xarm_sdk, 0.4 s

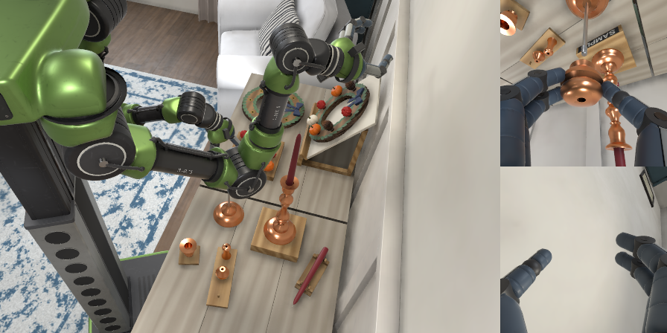R 692 -100 802, 84 53 -8, -44 77 46, 70, tips 0 -44 145, 12 43 147, -12 43 147. L 403 45 297, 16 -39 -91, 92 39 0, 36, tips 0 26 145, 12 -27 146, -12 -27 146. Base. Camera 219 -777 1279, 19 62 -76, 97 -24 5
right.set_servo_cartesian([691.6, -99.8, 802.2, 99.9, 62.0, 130.9])
right.set_gripper_position(470)
right.move_thumb(0.0, -44.3, 145.3)
right.move_index(11.5, 42.6, 146.8)
right.move_middle(-11.5, 42.6, 146.8)
left.set_servo_cartesian([402.7, 45.3, 297.2, 179.9, 24.9, 112.7])
left.set_gripper_position(242)
left.move_thumb(0.0, 26.2, 145.0)
left.move_index(11.5, -27.0, 146.3)
left.move_middle(-11.5, -26.6, 146.4)
base.move(0.0, 0.0, 0.0)

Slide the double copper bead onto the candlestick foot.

right.set_servo_cartesian([691.5, -99.8, 802.3, 100.0, 62.0, 130.9])
right.set_gripper_position(473)
right.move_thumb(0.0, -44.6, 144.8)
right.move_index(11.5, 42.9, 146.8)
right.move_middle(-11.5, 42.9, 146.8)
left.set_servo_cartesian([402.0, 47.6, 266.7, 178.7, 23.2, 112.2])
left.set_gripper_position(141)
left.move_thumb(0.0, 14.4, 141.9)
left.move_index(11.5, -17.2, 144.1)
left.move_middle(-11.5, -16.9, 144.2)
base.move(-0.1, -0.2, 0.0)
